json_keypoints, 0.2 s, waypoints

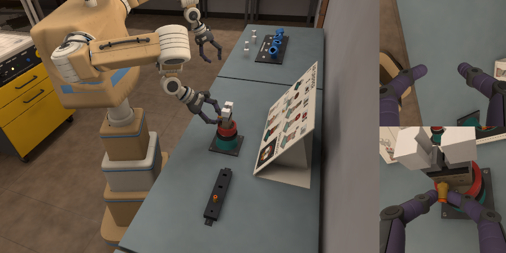R 449 -151 126, 73 3 -69, -31 -87 -37, 8, tips 0 -13 146, 0 12 146. L 451 242 180, 40 -3 -91, 85 -36 39, 40, tips 0 28 146, 0 -28 147. Base. Camera 400 -981 780, -6 76 -64, 100 2 -7
{"right": {"points": [361.7, -154.7, 208.2, 453.3, -138.3, 131.1, 444.4, -163.2, 120.4], "thumb": [0.0, -13.0, 145.6], "index": [0.0, 12.1, 145.7]}, "left": {"points": [402.3, 246.1, 289.5, 476.2, 231.3, 191.4, 425.5, 252.8, 168.2], "thumb": [0.0, 28.1, 146.3], "index": [0.0, -28.3, 146.7]}, "base": [0.0, 0.0, 0.000]}

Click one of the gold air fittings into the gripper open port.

{"right": {"points": [364.2, -155.9, 208.6, 454.4, -143.0, 129.9, 448.2, -160.4, 122.4], "thumb": [0.0, -6.7, 143.1], "index": [0.0, 4.6, 142.9]}, "left": {"points": [402.3, 246.3, 289.4, 476.2, 231.4, 191.5, 425.4, 252.9, 168.1], "index": [0.0, -28.5, 146.7]}, "base": [0.0, 0.1, 0.000]}
